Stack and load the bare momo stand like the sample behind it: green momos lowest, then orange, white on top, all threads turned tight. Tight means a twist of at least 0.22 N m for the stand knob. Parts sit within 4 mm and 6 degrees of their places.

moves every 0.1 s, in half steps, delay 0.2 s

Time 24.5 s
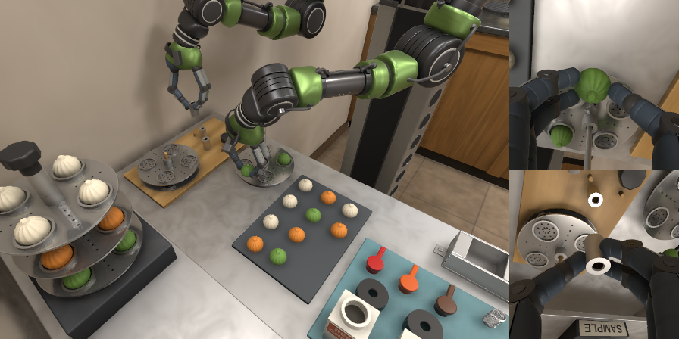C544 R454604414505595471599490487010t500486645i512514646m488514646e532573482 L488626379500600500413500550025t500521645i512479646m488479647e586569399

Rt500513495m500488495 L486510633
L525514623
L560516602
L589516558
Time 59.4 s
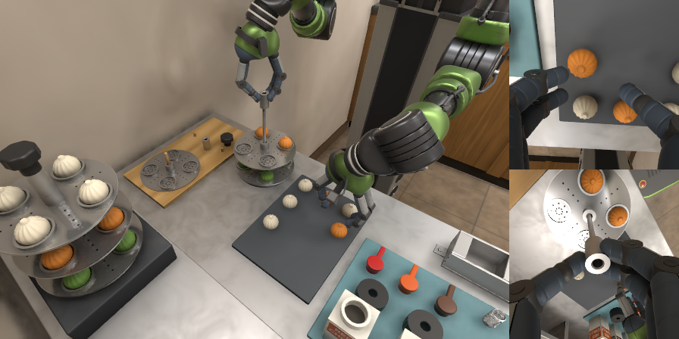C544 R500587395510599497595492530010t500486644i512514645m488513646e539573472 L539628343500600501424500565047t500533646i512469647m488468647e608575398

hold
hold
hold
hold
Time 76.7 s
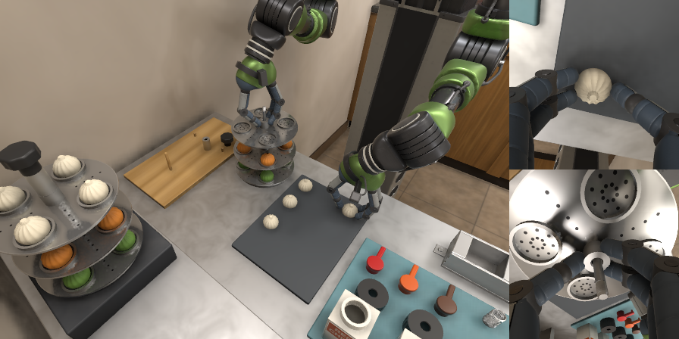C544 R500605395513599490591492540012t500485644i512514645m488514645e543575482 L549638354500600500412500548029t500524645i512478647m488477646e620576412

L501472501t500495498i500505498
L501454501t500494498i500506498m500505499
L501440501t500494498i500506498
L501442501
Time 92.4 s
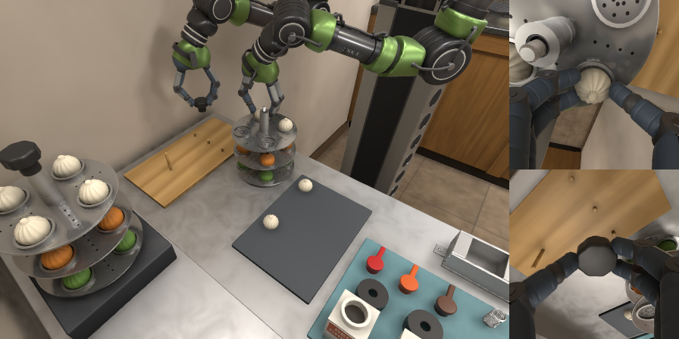C544 R458604419503599490595500530027t500479644i512523646m488523646e535574484 L498607409500600500411500546025t500522645i512480646m488479647e597573409

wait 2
L503498500t500497499i500503499m500504499
Rt500518493i500482494 Lt500501500i500501500m500501500
L503496500t500502500i500498500m500498500
R503498500 L503490500t500502500i500497500m500497500
L503474500t500503500i500495500m500495500
L501452499t500508500i500492500m500491500
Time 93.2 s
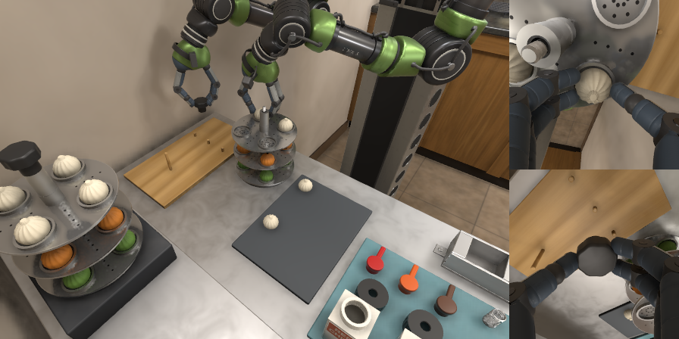C544 R458604419503599490595500530027t500478644i512523646m488523646e535574484 L498606409500600500411500546028t500524645i512479647m488478647e597573409

L501424493i500492500m500492500
L503402483t500506500
L507402453
L510420422
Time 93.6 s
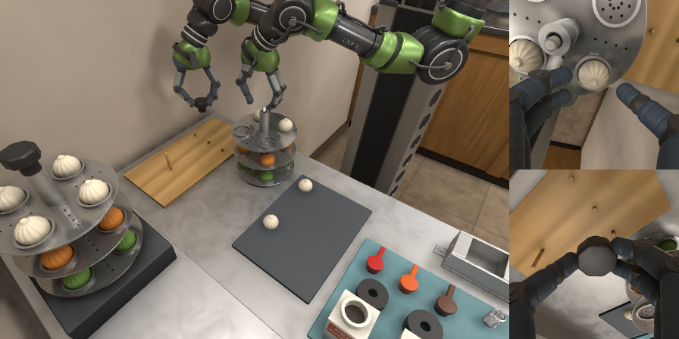C544 R458604419503599490595500530027t500478644i512523646m488523646e535574484 L498597408500600500411499546043t500531645i512471647m488470647e595573409

L512462394i500499500
L512500380
L514530375
L512544374
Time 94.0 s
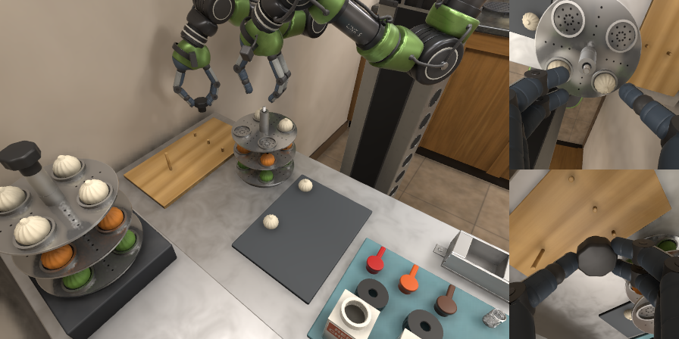C544 R458604419503599490595500530027t500478644i512523646m488523646e535574484 L499586395500600500411499546046t500532645i512469647m488469647e590571405

L514550375499502499500
L512554377
L514560381
L511568387499500501500
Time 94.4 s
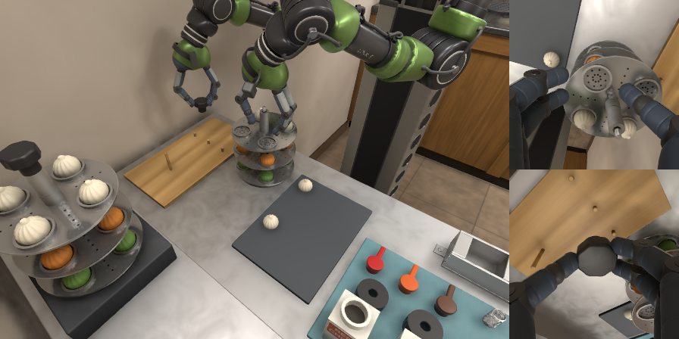C544 R458604419503599490595500530027t500478644i512523646m488523646e535574484 L501593373500600501411500546047t500532645i512469647m488469647e589570399

L511584401
L510598417
L508612438499502501500
L505616458
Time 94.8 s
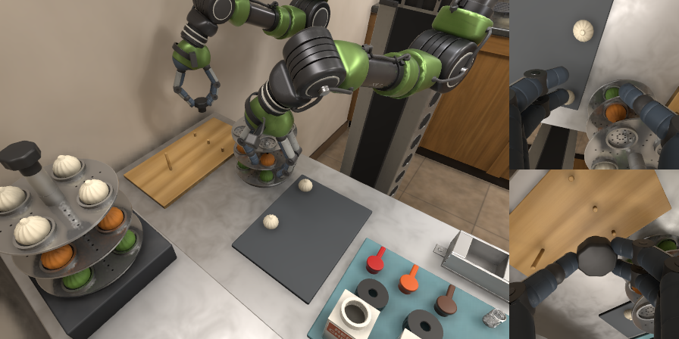C544 R458604419503599490595500530027t500478644i512523646m488523646e535574484 L502606354500600501412500547047t500532645i512469647m488469647e589569392

L504604476
L504580490
L503548497
hold
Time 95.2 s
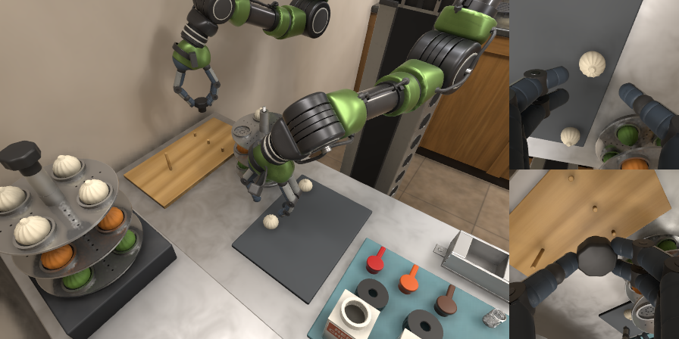C544 R458604419503599490595500530027t500478644i512523646m488523646e536574484 L503625347500600501412500548047t500532645i512469647m488469647e588568389

hold
hold
hold
L501526501t500492500i500508500m500509500
L501550501t500488500i500512500m500512500
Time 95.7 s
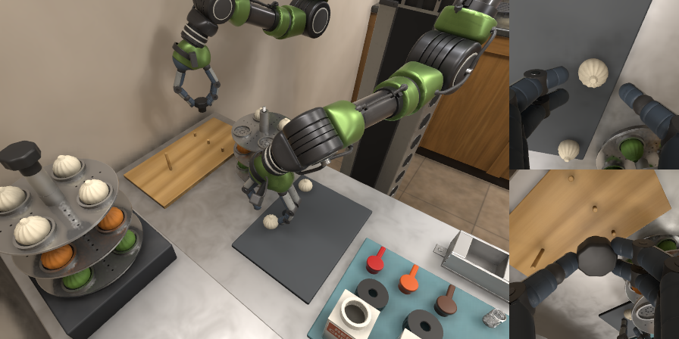C544 R458604419503599490595500530027t500478644i512523646m488523646e536574484 L503630347500600500412500547047t500532645i512469647m488469647e588568389

Rt500517494 L503552503t500488500i500512500m500512500
L501534501t500497499i500503499m500503499
Lt500498500i500502500m500503500
Lt500498499m500503499
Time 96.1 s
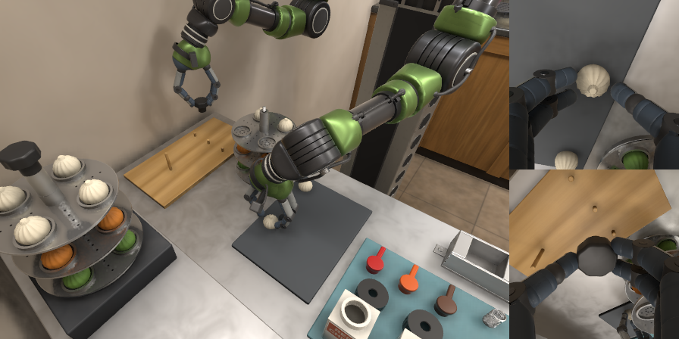C544 R458604419503599490595500530027t500478644i512523646m488523646e535574484 L503636347500600500412500548028t500523645i512478647m488478647e588568388

L501498501t500494499i500505499m500506499
L501492501t500492498i500507499m500508498
L501480501t500492498i500506498
L501460501m500507498
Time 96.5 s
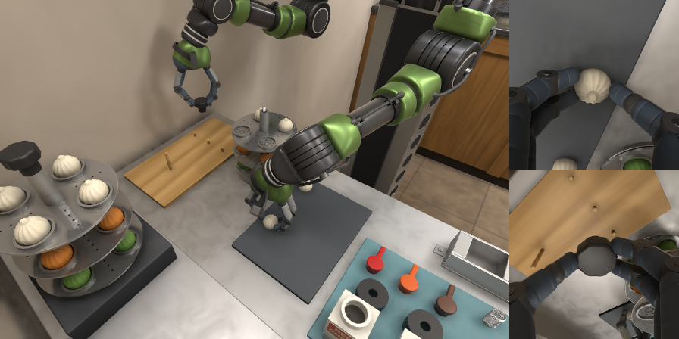C544 R458604419503599490595500530027t500478644i512523646m488522646e535574484 L503638347500600500412500547026t500522645i512479647m488479647e588568388

L500428508500506500500
L496398518500510500500
L489382540500516500500
L482382561500518500500
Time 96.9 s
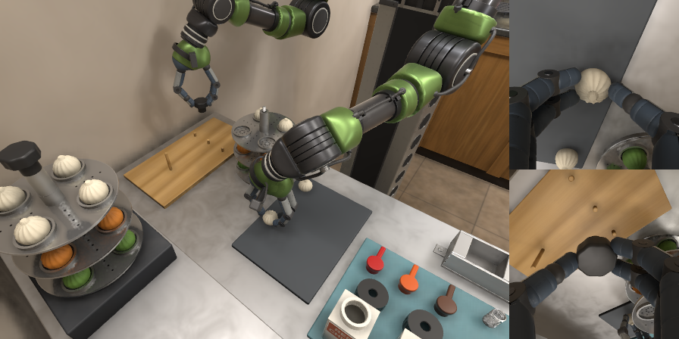C544 R458604419503599490595500530027t500478644i512523646m488522646e535574484 L502632347500600500412500548025t500522645i512480646m488479647e588568389

L473396584501520499500
L466412599501520499500
L462428612501522499500
L459440620500522500500
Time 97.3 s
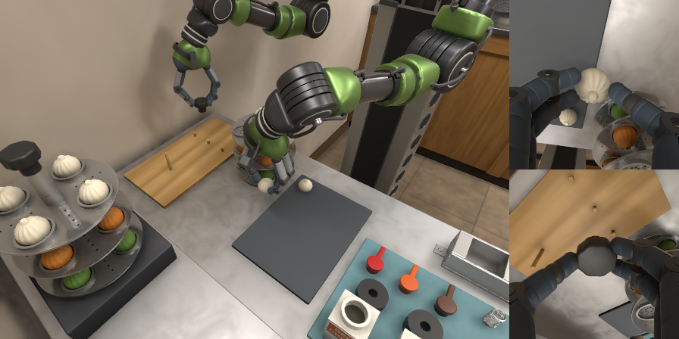C544 R458604419503599490595500530027t500478644i512523646m488522646e535574484 L500613356499600500418500557025t500522645i512480646m488479647e587568391

L459448626500522500500
L459458626500520500500
L462484615500520500500
L468512598501518501500
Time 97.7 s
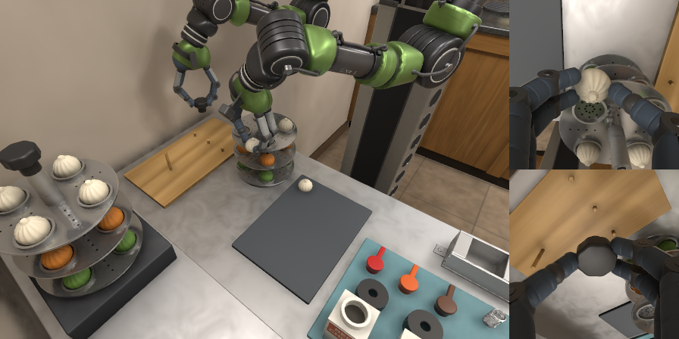C544 R458604419503599490595500530027t500478644i512523646m488522646e535574484 L493601376500600500426500567025t500522645i512480646m488479647e583568396

L479534564
L492542531
L501536510
L504522501
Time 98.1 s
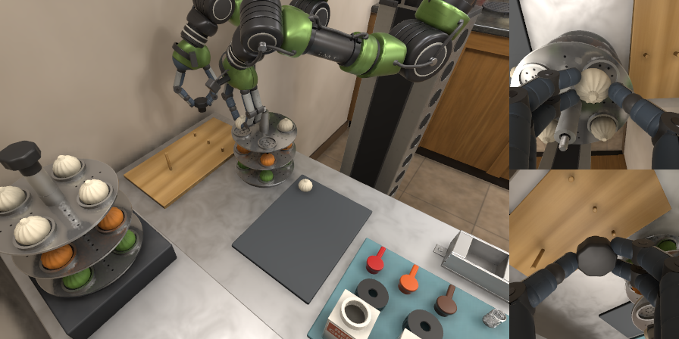C544 R458604419503599490595500530027t500478644i512523646m488522646e535574484 L487601393500600499433500574025t500522645i512480646m488479647e580567401

L503510500
L501502499500500500500
hold
hold
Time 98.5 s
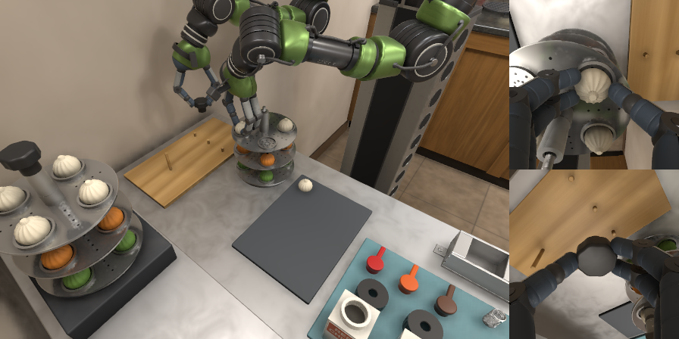C544 R458604419503599490595500530027t500478644i512523646m488522646e535574484 L487606394500600500433500575025t500522645i512480646m488479647e581567402

hold
Lt500494498i500504499m500505498
Ri500481493 L504496501t500498500i500501500m500502500
Lt500501500i500499500m500499500
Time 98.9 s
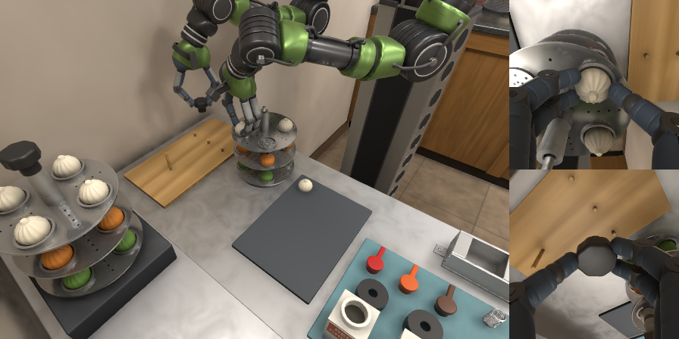C544 R458604419503599490595500530027t500478644i512523646m488522646e535574484 L486607394500600500433500575025t500522645i512480646m488479647e581567402

L501490501t500502500i500498500m500498500
L501474501t500503500i500497500m500497500
L506458497500498500500t500504500i500495500m500496500
L524452479500486500500t500509500i500491500m500491500
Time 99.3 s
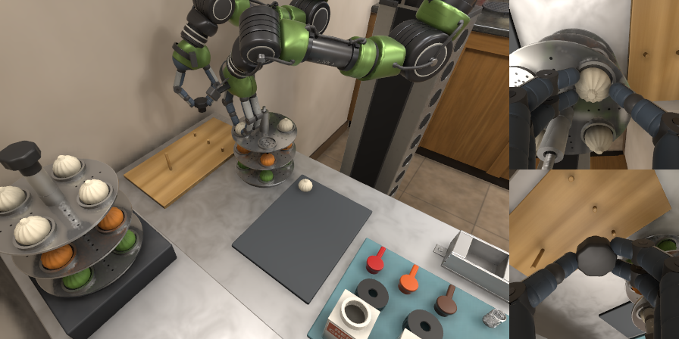C544 R458604419503599490595500530027t500478644i512523646m488522646e535574484 L487606394500600500433500575028t500523645i512478646m488478647e581567402

L546456456500470500500
L568470440500458500500
L580484433500452500500
L590494437500452500500
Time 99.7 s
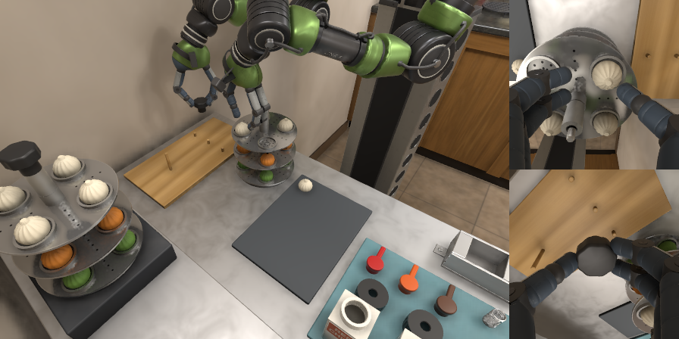C544 R458604419503599490595500530027t500478644i512523646m488522646e535574484 L491598390500600500426500567044t500531645i512470647m488470647e582568401

L596500446500452500500
L602504460500452500500
L603512470499452499500
L596532480499452499500
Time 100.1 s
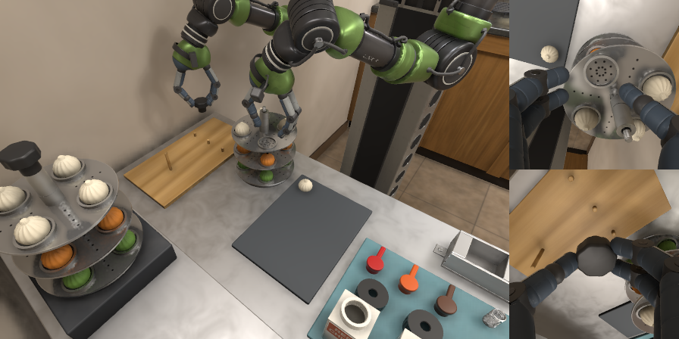C544 R458604419503599490595500530027t500478644i512523646m488522646e535574484 L506597379499600500410499543047t500532645i512469647m488469647e595572402

L583554487499452499500
L564578493500452500500
L544592496500452500500
L527604498500454500500
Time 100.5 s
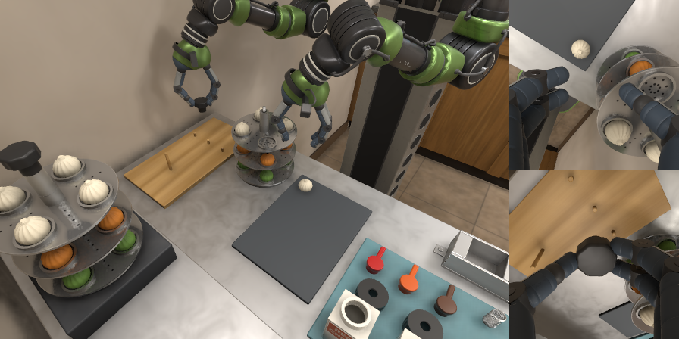C544 R458604419503599490595500530027t500478644i512523646m488522646e535574484 L521604375500600500401500516047t500532645i512469647m488469647e611576407

L514608500499460499500
L507598501499474499500
L504578501
L503548500
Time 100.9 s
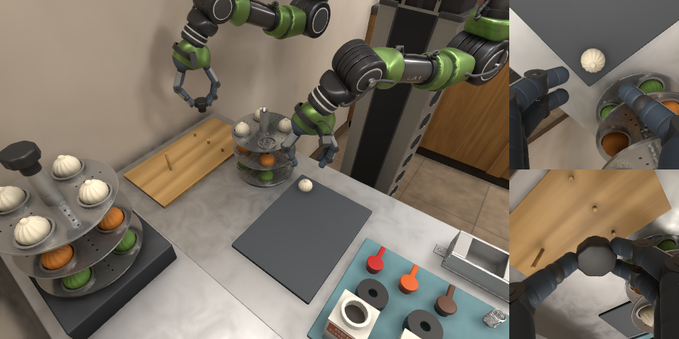C544 R458604419503599490595500530027t500478644i512523646m488522646e535574484 L526621374500600501401500490047t500532645i512469647m488469647e620576412

hold
L501506501
hold
hold
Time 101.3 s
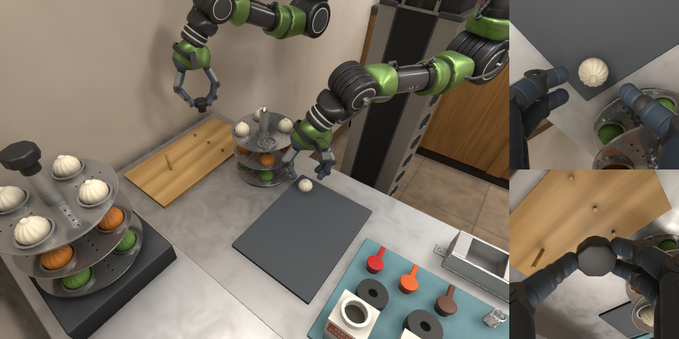C544 R458604419503599490595500530027t500478644i512523646m488522646e535574484 L526630374500600500401500487047t500532645i512469647m488469647e622576412

hold
hold
L501526501t500496500i500504500m500505500
L501550501t500488500i500512500m500512500
L501552501m500512500
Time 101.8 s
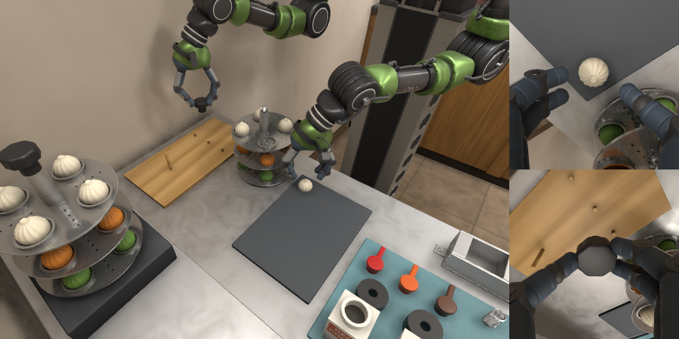C544 R458604419503599490595500530027t500478644i512523646m488522646e535574484 L526630374500600500401500487047t500532645i512469647m488469647e622576412

L501536501t500498500i500502500m500502500
Lt500495499i500504499m500505499
Lt500499500i500501500m500502500
L501498501t500494499i500505499m500505499
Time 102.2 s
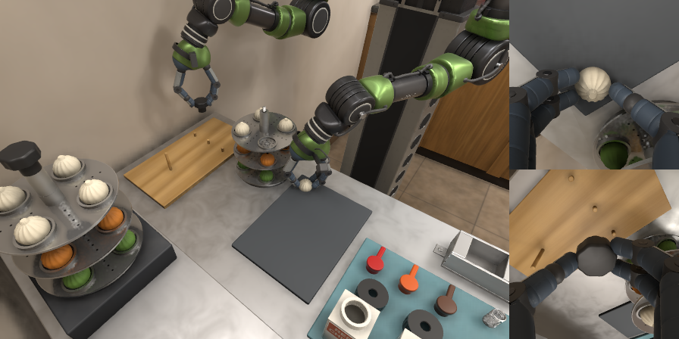C544 R458604419503599490595500530027t500478644i512523646m488522646e535574484 L526638374500600500401500487029t500524645i512477647m488478647e622576412

L501490501t500492498i500507499m500507498
L501478501
L501460499
L503432500
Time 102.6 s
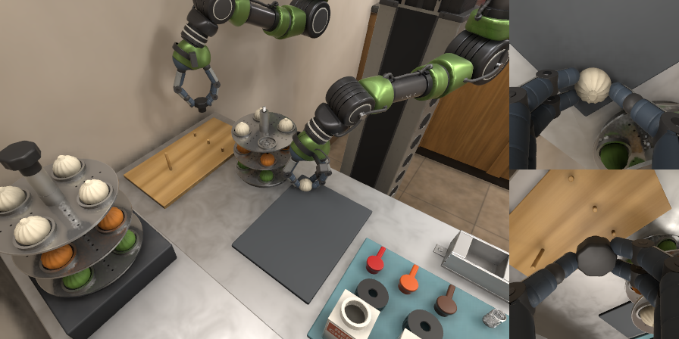C544 R458604419503599490595500530027t500478644i512523646m488522646e535574484 L526638374500600500401500487026t500522645i512478647m488479647e622576412

L500406500
L497386503500504500500
L492378503500508500500
L477380509500514500500
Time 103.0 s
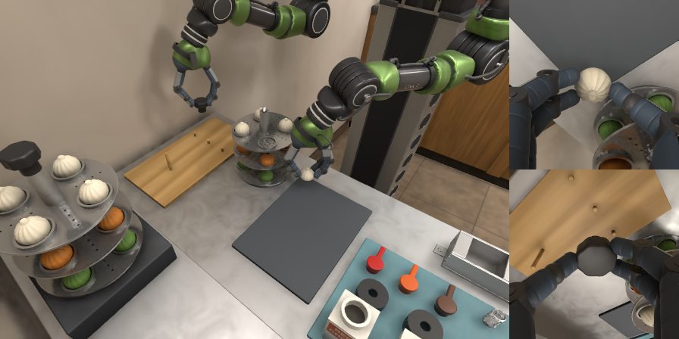C544 R458604419503599490595500530027t500478644i512523646m488522646e535574484 L526625374500600500401500487026t500522645i512479647m488480646e622576412

L459388513500516500500
L431414521500518500500
L410444529500518500500
L400476533500518500500
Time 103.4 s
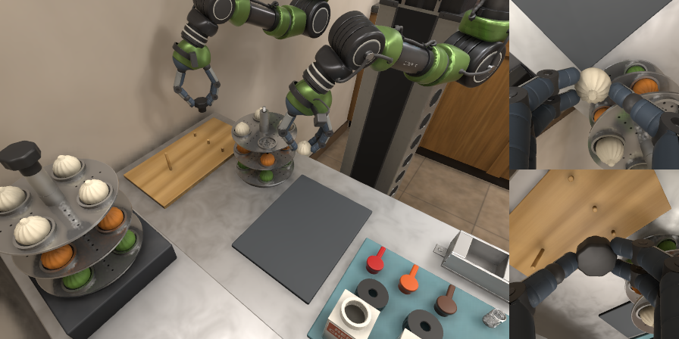C544 R458604419503599490595500530027t500478644i512523646m488522646e535574484 L521606376500600500400500495026t500522645i512479647m488480646e616576410

L404496532500516500500
L434518521
L469530511
L493530504
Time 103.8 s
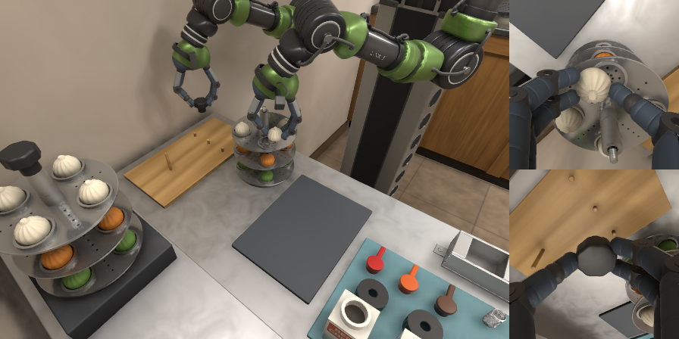C544 R458604419503599490595500530027t500478644i512523646m488522646e535574484 L504602381500600500400500505026t500522645i512479647m488480646e601574405

L501522501
hold
hold
Rt500517495
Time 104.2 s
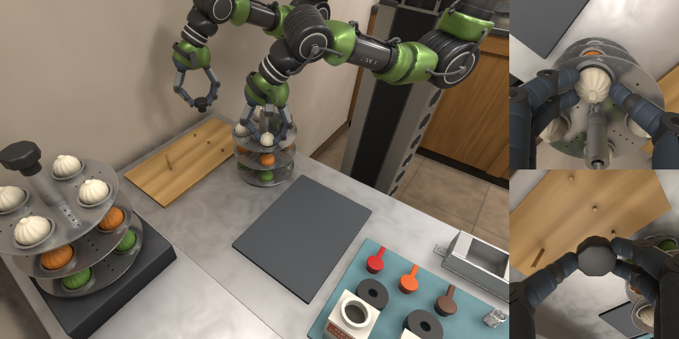C544 R458604419503599490595500530027t500478644i512523646m488522646e535574484 L502606382500600500400500506026t500522645i512479647m488480646e599574405

hold
hold
hold
R518472493500498500500 Lt500496499i500504499m500503499
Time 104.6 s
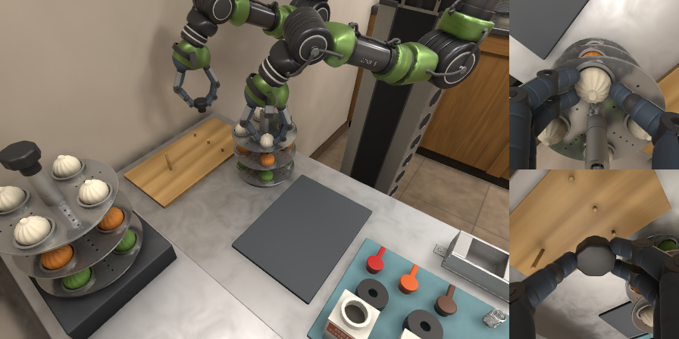C544 R458604419503599490595500530027t500477645i512522646m488521646e535574484 L502607382500600500400500506026t500522645i512479647m488480646e599574405

R534446483500496500500 L503496500t500501500i500501500m500501500
R562428466500488500500 L503494500t500502500i500498500m500498500
R586430453503480500500 L503490500t500503500i500497500m500497500
R604438443503476500500 L503474500t500503500i500495500m500495500
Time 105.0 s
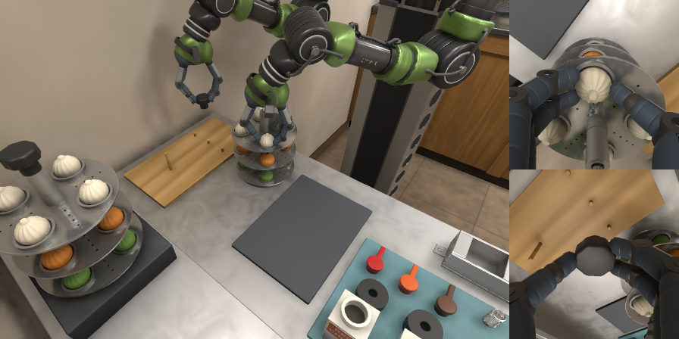C544 R461599417503599490595500532027t500477645i512522646m488521646e535574484 L502607382500600500400500506027t500523645i512478647m488479647e599574405

R614446439504474499500 L506458497t500508500i500491500m500491500
R617452436503472497500 L515448473500498500500t500514500i500486500m500485500
R617460436503472497500 L529450445500494500500
R610470440501476499500 L544456416500488500500
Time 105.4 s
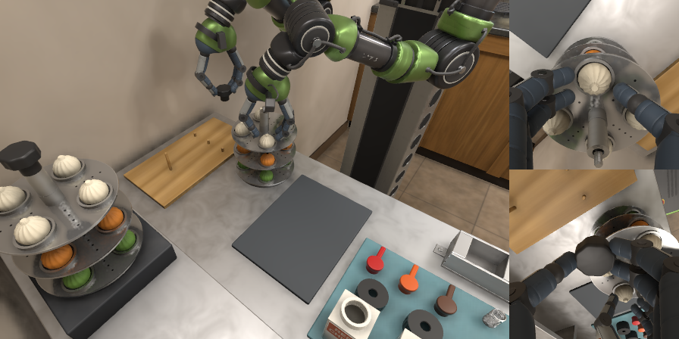C544 R478589408504600492590499544027t500477645i512522646m488521646e537574481 L502602381500600500400500506039t500528646i512472647m488473647e598574405

R599482449501480499500 L552464402500484500500
R573496463501486499500 L555470397500482500500
R545508477 L555474394500480500500
R521516490 L555474394500480500500
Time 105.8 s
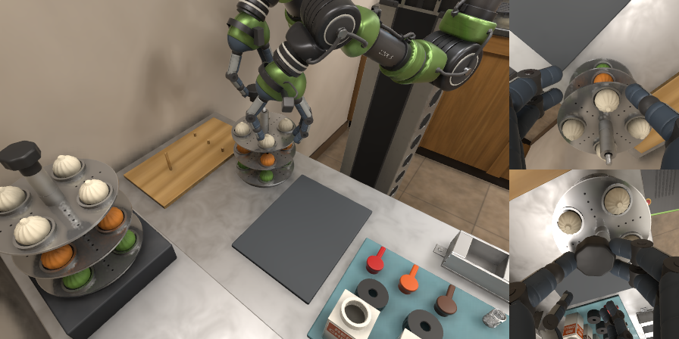C544 R496584397506600495582498557027t500477645i512522646m488521646e539574477 L509595367500600500400500499059t500539645i512463647m488463647e598573402

R508518497 L555476397500480500500
R503516500t500519493m500486495 L549478405499482499500
R501514501 L544482419499486499500
R501514501 L528486449499490499500
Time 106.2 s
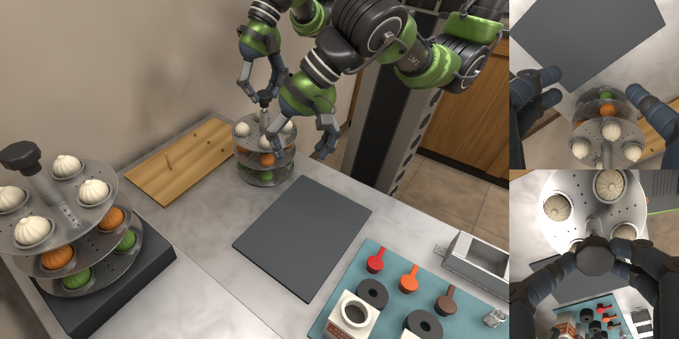C544 R500587395506600495581498558027t500477645i512522646m488521646e541574477 L518591349499600500401499487059t500539645i512462647m488462647e599573397

R501514504500506500500 L515492476
R503512503500540500500
R501506501500576500500
R504504499500604500500
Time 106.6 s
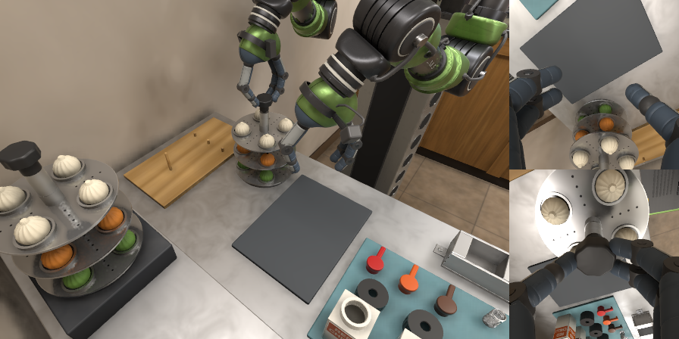C544 R500589395506600495583497556027t500477645i512522646m488521646e541574478 L522589340500600500402500481059t500539645i512462647m488462647e598572393

R504504499500608500500
R503504497499580501500 L501500499
hold
R503504497500516500500
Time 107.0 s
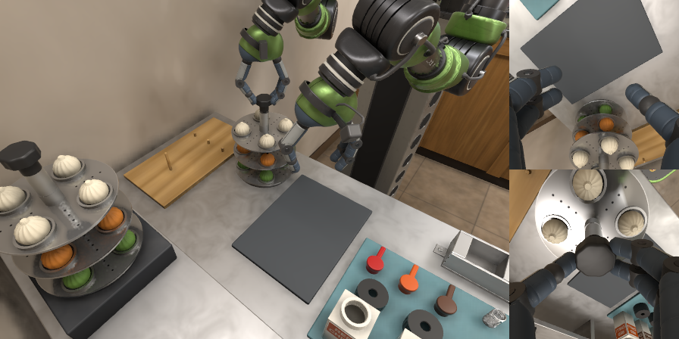C544 R500589396503600492600498504027t500477645i512522646m488521646e541573474 L522589340500600500402500481059t500539645i512462647m488462647e598572393

hold
hold
hold
R503500497t500509497i500491497m500493498
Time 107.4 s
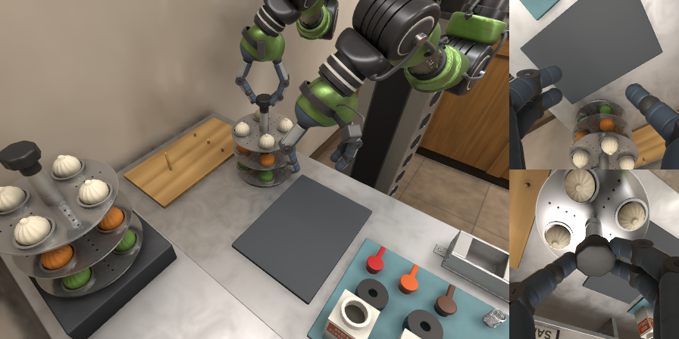C544 R500589396501600492600498492027t500477645i512522646m488521646e541573472 L522589340500600500402500481059t500539645i512462647m488462647e598572393

R503496497t500499500i500499500m500499500
R503484497t500499500i500502500m500501500
R504472499501500501500t500498500i500503500m500503500
R517476503501494510500t500497500i500504500m500504500
R531492508506488520500t500492500i500508500m500509500
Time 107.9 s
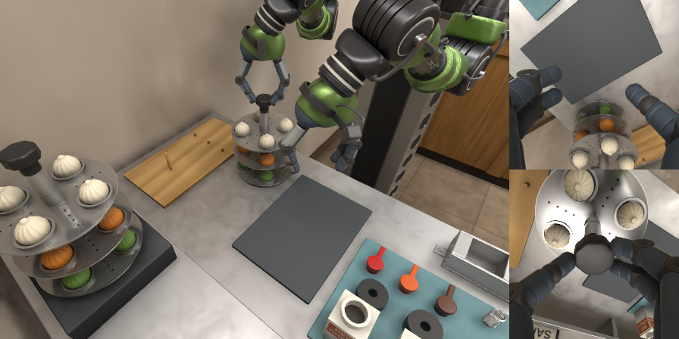C544 R500588395501600492600498492031t500475645i512524646m488522646e541573471 L522589340500600500402500481059t500539645i512462647m488462647e598572393

R542506511506482528500t500484500i500516500m500517500
R547510513506480531500t500477500i500523500m500524500
R545514514506478531500t500469499i500528500m500528500
R544514513504478530500t500463497i500525500m500529500
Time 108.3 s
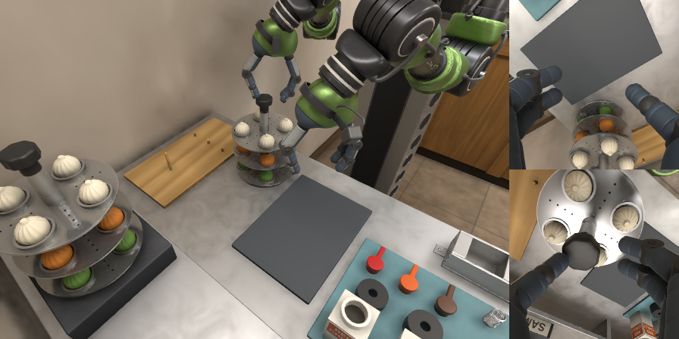C544 R505587396490599494600510500052t500464645i512534646m488533646e543573473 L522589339500600500402500481059t500539645i512462647m488462647e598572393

R542514511503480531500t500472499i500527500m500525501
R541514510502480530500t500487501
R528518508500486520500t500496501m500509500
R516522507i500504500m500505499
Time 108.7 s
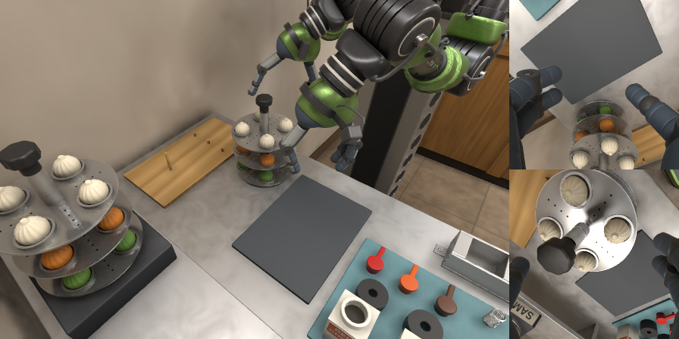C544 R512589397472596495595528512123t500426644i512566647m488567647e548575481 L522589340500600500402500481059t500539645i512462647m488462647e598572393

R506518506500498503500
R501514501
Rm500501500
R501504501
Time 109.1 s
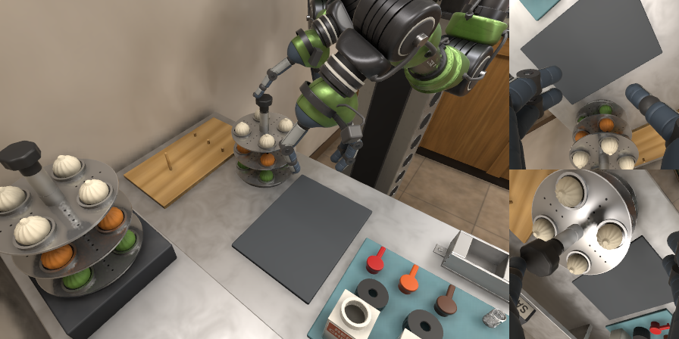C544 R515592398466594494592534517126t500425645i512574647m488573647e549576486 L522589340500600500402500481059t500539645i512462647m488462647e598572393

hold
Rt500501501
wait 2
R499504501t500502501
R499506504
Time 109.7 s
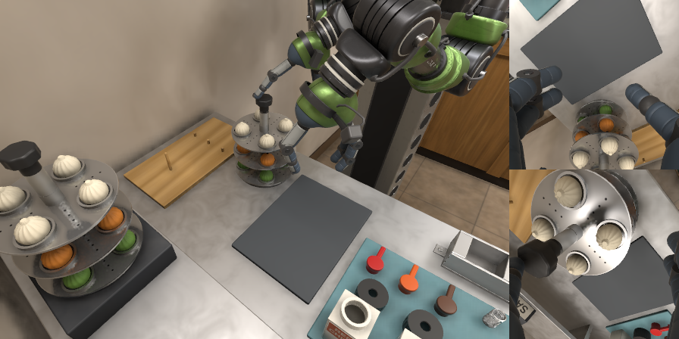C544 R515593398466594494592535517126t500424645i512574647m488574647e549576486 L522589340500600500402500481059t500539645i512462647m488462647e598572393

R499506521
R504506538t500503502
R521506541
R541504530
R551504503t500507503
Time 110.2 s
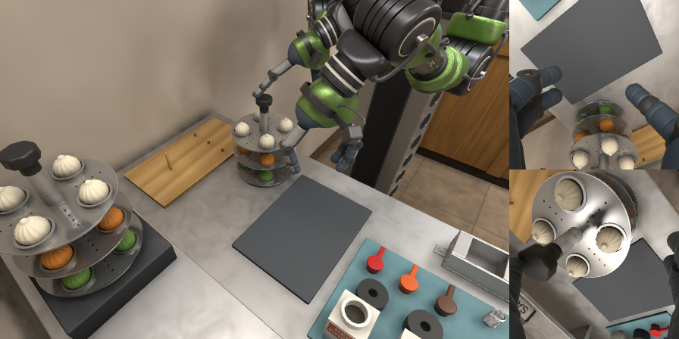C544 R515593400465594493592535517126t500422644i512574647m488574647e549576489 L522589339500600500402500481059t500539645i512462647m488462647e598572393

R548502477t500509503
R528502455t500510504
R503504446
R474504455t500509503
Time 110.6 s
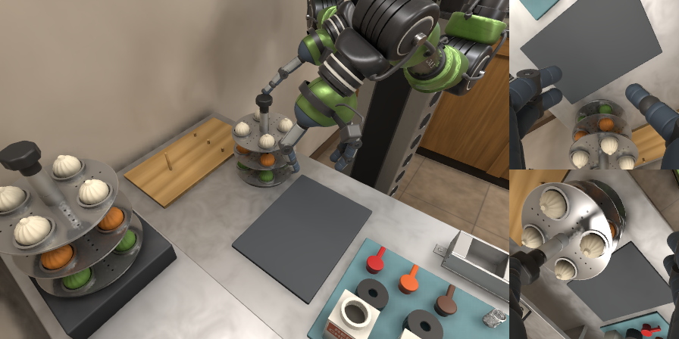C544 R521593402465594493592535517126t500421644i512574647m488574647e550576490 L522589340500600500402500481059t500539645i512462647m488462647e598572393

R455504475t500509503
R448506504
R453508530
R472508551
